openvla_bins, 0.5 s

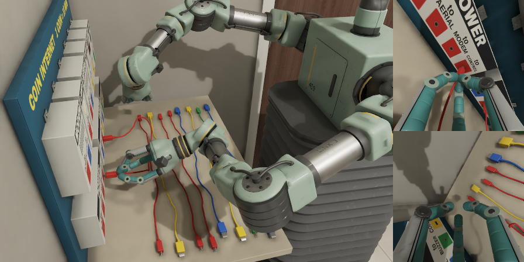R -203 -121 1079, -16 18 97, 16 98 -15, 21, tips 0 -19 147, 16 9 146, -16 9 146. L -189 105 815, -92 38 1, -31 -73 -61, 0, tips 0 6 145, 9 -4 146, -8 -3 146. Base. Camera 1504, 0 -81 -58

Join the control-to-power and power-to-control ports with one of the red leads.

128 128 128 128 128 128 39 128 128 128 128 128 128 128 128 128 122 128 124 128 128 128 0 128 128 128 128 128 128 129 128 128 128 128 128
